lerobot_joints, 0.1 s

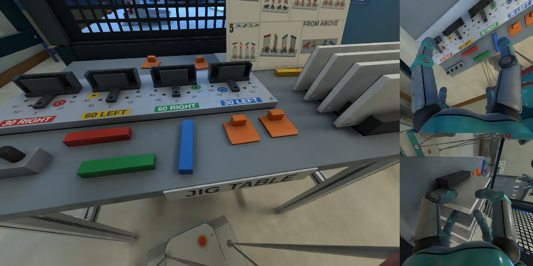R joints -39 79 15 71 151 -100 -77, 185 -577 98, 19 89 -42, 75 15 64, 46, tips 0 -29 123, 30 0 123, 0 30 123, -30 0 123. L joints 107 34 -65 81 -73 105 -17, 447 52 331, 0 0 -100, 0 -100 0, 126, tips 0 73 123, 73 0 123, 0 -73 123, -73 0 123. Torso joints 419. Base. Head -21 48. Camera 150 -28 204, 62 -24 -75, -36 -93 0
{"right_j1.pos": -38.7, "right_j2.pos": 79.4, "right_j3.pos": 15.3, "right_j4.pos": 70.6, "right_j5.pos": 150.5, "right_j6.pos": -100.1, "right_j7.pos": -77.0, "right_grip.pos": 36, "right_thumb_x.pos": 0.0, "right_thumb_y.pos": -29.5, "right_thumb_z.pos": 123.2, "right_index_x.pos": 29.7, "right_index_y.pos": 0.0, "right_index_z.pos": 123.0, "right_middle_x.pos": 0.0, "right_middle_y.pos": 29.7, "right_middle_z.pos": 123.0, "right_ring_x.pos": -29.7, "right_ring_y.pos": 0.0, "right_ring_z.pos": 123.0, "left_j1.pos": 106.9, "left_j2.pos": 34.3, "left_j3.pos": -64.6, "left_j4.pos": 80.9, "left_j5.pos": -72.7, "left_j6.pos": 104.7, "left_j7.pos": -16.9, "left_grip.pos": 100, "left_thumb_x.pos": 0.0, "left_thumb_y.pos": 72.7, "left_thumb_z.pos": 123.1, "left_index_x.pos": 72.8, "left_index_y.pos": 0.0, "left_index_z.pos": 123.1, "left_middle_x.pos": 0.0, "left_middle_y.pos": -72.8, "left_middle_z.pos": 123.1, "left_ring_x.pos": -72.8, "left_ring_y.pos": 0.0, "left_ring_z.pos": 123.1, "t1.pos": 418.9, "forward.pos": 0.0, "left.pos": 0.0, "turn_left.pos": 0.0, "pan.pos": -21.0, "tilt.pos": 48.5}

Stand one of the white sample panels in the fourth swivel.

{"right_j1.pos": -39.7, "right_j2.pos": 76.5, "right_j3.pos": 18.2, "right_j4.pos": 75.4, "right_j5.pos": 147.8, "right_j6.pos": -97.7, "right_j7.pos": -74.3, "right_grip.pos": 36, "right_thumb_x.pos": 0.0, "right_thumb_y.pos": -30.2, "right_thumb_z.pos": 123.2, "right_index_x.pos": 29.2, "right_index_y.pos": 0.0, "right_index_z.pos": 123.2, "right_middle_x.pos": 0.0, "right_middle_y.pos": 29.3, "right_middle_z.pos": 123.2, "right_ring_x.pos": -29.2, "right_ring_y.pos": 0.0, "right_ring_z.pos": 123.2, "left_j1.pos": 107.0, "left_j2.pos": 34.3, "left_j3.pos": -64.6, "left_j4.pos": 80.9, "left_j5.pos": -72.7, "left_j6.pos": 104.8, "left_j7.pos": -16.9, "left_grip.pos": 100, "left_thumb_x.pos": 0.0, "left_thumb_y.pos": 72.7, "left_thumb_z.pos": 123.1, "left_index_x.pos": 72.8, "left_index_y.pos": 0.0, "left_index_z.pos": 123.1, "left_middle_x.pos": 0.0, "left_middle_y.pos": -72.8, "left_middle_z.pos": 123.1, "left_ring_x.pos": -72.8, "left_ring_y.pos": 0.0, "left_ring_z.pos": 123.1, "t1.pos": 417.7, "forward.pos": 0.0, "left.pos": 0.0, "turn_left.pos": 0.0, "pan.pos": -21.0, "tilt.pos": 48.5}
